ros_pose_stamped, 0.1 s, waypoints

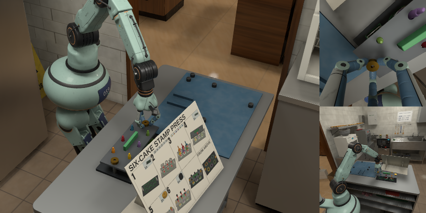R 406 -324 79, 0 -1 -100, -97 -22 0, 24, tips 0 -20 146, 17 10 146, -17 10 146. Base. Camera 859 -1611 1211, -23 76 -61, 95 30 2
pose: {position: {x: 0.4064, y: -0.3244, z: 0.0793}, orientation: {x: 0.782, y: -0.623, z: 0.002, w: 0.002}}
gripper: {position: 0.0239}
thumb: {thumb_x: 0.0000, thumb_y: -0.0200, thumb_z: 0.1456}
index: {index_x: 0.0170, index_y: 0.0100, index_z: 0.1456}
middle: {middle_x: -0.0172, middle_y: 0.0104, middle_z: 0.1460}
base: {forward: 0.0000, left: 0.0000, turn_left: 0.000}

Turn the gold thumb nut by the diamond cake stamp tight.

pose: {position: {x: 0.4065, y: -0.3239, z: 0.0799}, orientation: {x: 0.629, y: -0.778, z: 0.005, w: 0.000}}
gripper: {position: 0.0099}
thumb: {thumb_x: 0.0000, thumb_y: -0.0133, thumb_z: 0.1429}
index: {index_x: 0.0076, index_y: 0.0056, index_z: 0.1417}
middle: {middle_x: -0.0093, middle_y: 0.0039, middle_z: 0.1417}
base: {forward: 0.0003, left: 0.0004, turn_left: -0.001}
